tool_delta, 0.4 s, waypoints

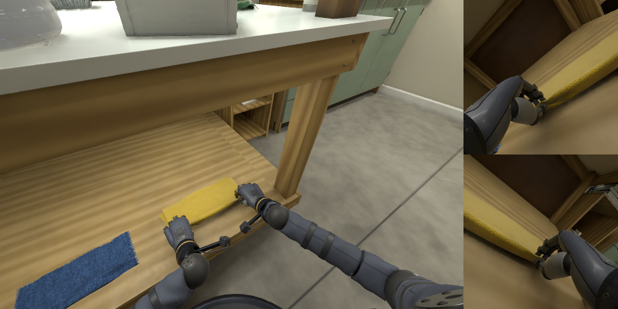R 35 638 443, -24 88 40, -44 -47 76, 0, tips 17 44 122, 22 60 126, 4 59 125, -13 54 121, -28 56 109. L -171 639 317, -24 88 40, 45 47 -76, 1, tips 17 -45 121, 21 -62 126, 4 -60 124, -12 -56 122, -28 -58 109. Base. Head -14 42. Camera 908, 0 67 74, 100 0 0

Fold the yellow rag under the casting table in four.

R499498500500500500499t500506498i499491497m500496498r500502500l500500500 L500501499501500500499t499496498i500509497m500502499r500500500l500498500 E499500
